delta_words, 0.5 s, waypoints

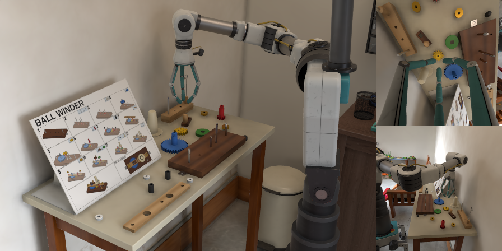R -9 731 1778, 1 100 -1, 13 -2 -99, 21, tips 0 -17 199, 15 9 200, -15 8 199. Base. Camera 869, 0 43 90, 100 -1 0

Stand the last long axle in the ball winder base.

R left 64 down 15 away 113 tipaway 1 cw 2 open 1t500500500i501500499m500500500 B500500500
